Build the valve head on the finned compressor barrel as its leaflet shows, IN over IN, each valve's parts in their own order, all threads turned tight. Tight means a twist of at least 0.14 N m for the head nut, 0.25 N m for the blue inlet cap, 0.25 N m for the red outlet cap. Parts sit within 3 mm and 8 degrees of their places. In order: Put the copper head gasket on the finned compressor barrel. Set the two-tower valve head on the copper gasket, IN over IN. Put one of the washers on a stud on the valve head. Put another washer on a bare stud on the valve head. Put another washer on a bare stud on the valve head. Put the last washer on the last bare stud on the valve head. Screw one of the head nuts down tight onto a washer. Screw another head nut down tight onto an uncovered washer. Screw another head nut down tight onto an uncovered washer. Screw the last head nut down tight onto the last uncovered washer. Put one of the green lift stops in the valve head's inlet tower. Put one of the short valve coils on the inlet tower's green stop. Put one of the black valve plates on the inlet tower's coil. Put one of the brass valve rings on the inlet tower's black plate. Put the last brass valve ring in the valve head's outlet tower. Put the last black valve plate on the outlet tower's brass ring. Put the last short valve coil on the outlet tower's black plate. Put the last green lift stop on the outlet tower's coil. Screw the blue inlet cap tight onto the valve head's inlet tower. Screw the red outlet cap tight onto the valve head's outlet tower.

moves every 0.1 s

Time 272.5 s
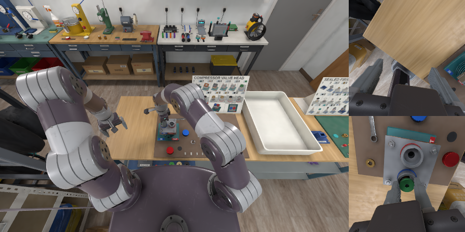C555 R479679363500600501532501405030e508575320 L415664339500600500588500548094e432548303 E500555

R502504499
R501502499
R501501499
hold
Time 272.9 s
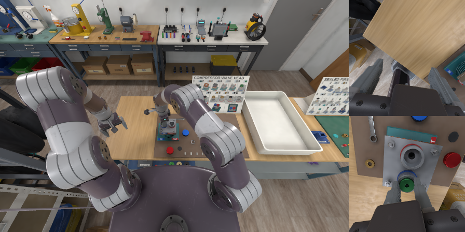C555 R479680363500600501532501405030e508576320 L415664339500600500588500548094e432548303 E500555

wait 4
R502499499
hold
hold
R501499498500500500508
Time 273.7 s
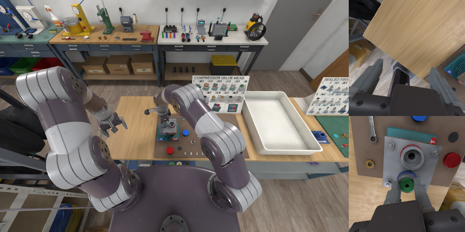C555 R479680363500600501532501405030e508575320 L415664339500600500588500548094e432548303 E500555

hold
R501499499
R501498499
R501496499
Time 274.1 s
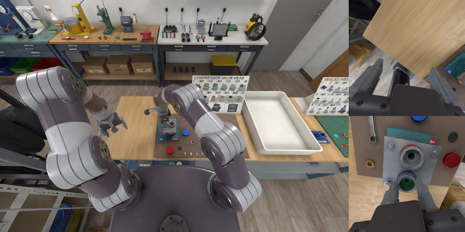C555 R479680363500600501532501405038e508575320 L415664339500600500588500548094e432548303 E500555

R501494499
R501492499
hold
hold
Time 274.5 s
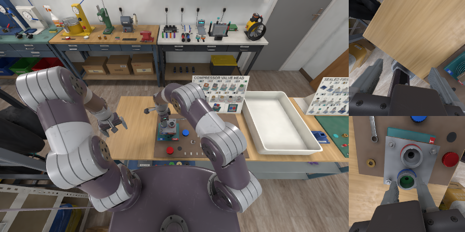C555 R479678363500600501532501405038e509574319 L415664339500600500588500548094e432548303 E500555

R501499499
hold
R502497499
R508490496
R517484492500502500500
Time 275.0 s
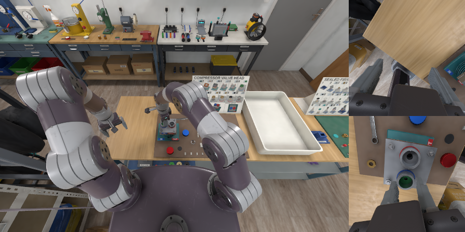C555 R481676363500600501532501405038e510572318 L415664339500600500588500548094e433548303 E500555

R531489487500505500500
R543498482500507500500
R549505480499508500500
R551509479499510499500
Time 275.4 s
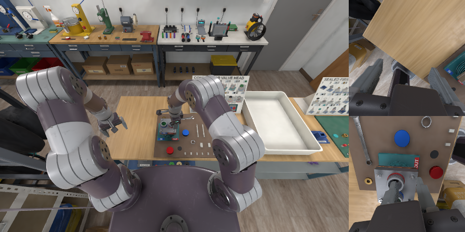C555 R500675355499600501521501402038e519564316 L415664339500600500588500548094e432548303 E500555

R551511479500511499500
R550513479500511499500
R548518479499511499500
R545524481499510499500
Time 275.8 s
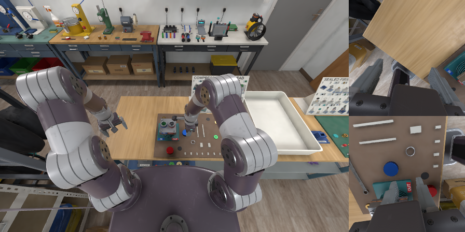C555 R519681348499600500506500400038e529562316 L415664339500600500588500548094e432548303 E500555

R536534485500509499500
R525543489500508499500
R513541494500506499500
R505532497501503500500
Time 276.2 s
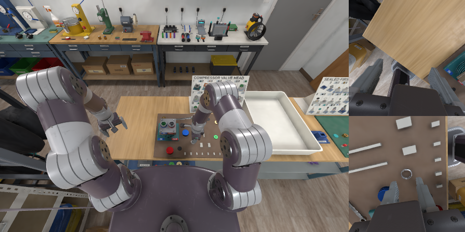C555 R530699343500600500494500400038e534573323 L415664339500600500588500548094e432548303 E500555

R502517498501501500500
hold
R500500499
hold
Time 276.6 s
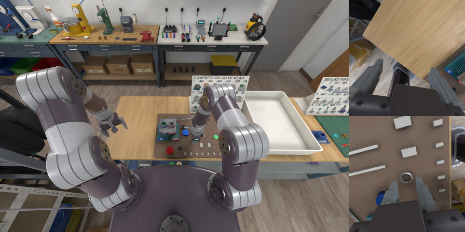C555 R530702343500600500493500400038e534577324 L415664339500600500588500548094e432548303 E500555

hold
hold
hold
R500500500
hold
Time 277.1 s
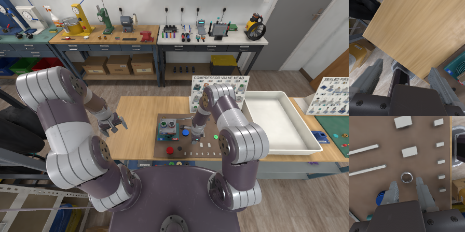C555 R530702343500600500493500400038e534578324 L415664339500600500588500548094e432548303 E500555

hold
hold
R501507499
R501515499
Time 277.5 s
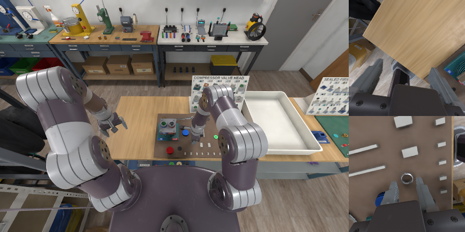C555 R530704344500600500493500400038e534579325 L415664339500600500588500548094e432548303 E500555

R501516499
R500513500
R500509499
R500506499
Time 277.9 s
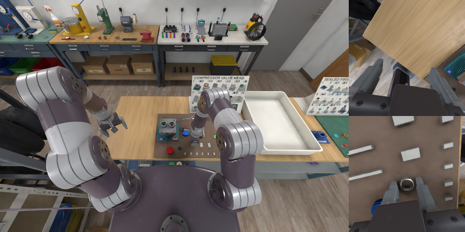C555 R530710343500600500493500400038e534585327 L415664339500600500588500548094e432548303 E500555

R501503499
hold
hold
hold
R500499499500500500488
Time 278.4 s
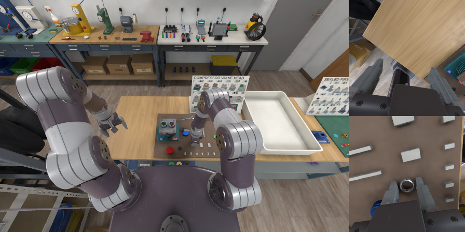C555 R530711343500600500493500400038e534585328 L415664339500600500588500548094e432548303 E500555

hold
hold
hold
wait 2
R501488500500499500500
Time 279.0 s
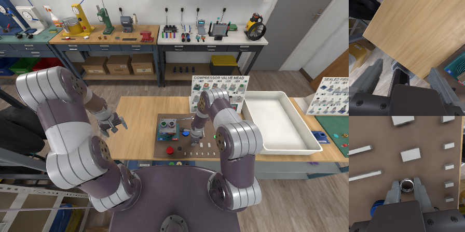C555 R530710343500600500494500400029e533585327 L415664339500600500588500548094e432548303 E500555

R500475500500497500500
R497463500500493500500
R493454501500488500500
R484453505499483500500
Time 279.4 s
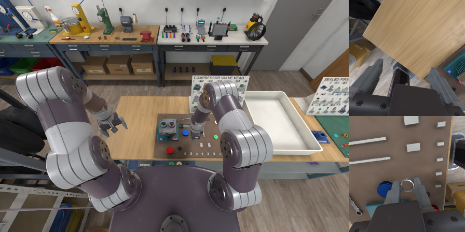C555 R527693345500600501508501400029e533572322 L415664339500600500588500548094e432548303 E500555

R474458509499480500500
R465467513499479500500
R458475516499478500500
R454480517499477500500
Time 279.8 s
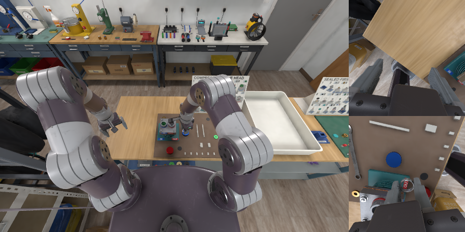C555 R511680351501600500540500408029e526563316 L415664339500600500588500548094e432548303 E500555

R453483518500478501500
R453484518500479501500
R453485517500480501500
R455491517500483501500
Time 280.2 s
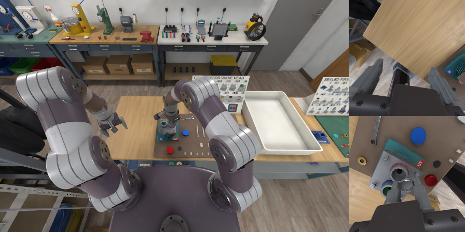C555 R490673359501600500566500424029e516565316 L415664339500600500588500548094e432548303 E500555

R459497516500486501500
R471506511500492501500
R485512505
R495508501501499501500
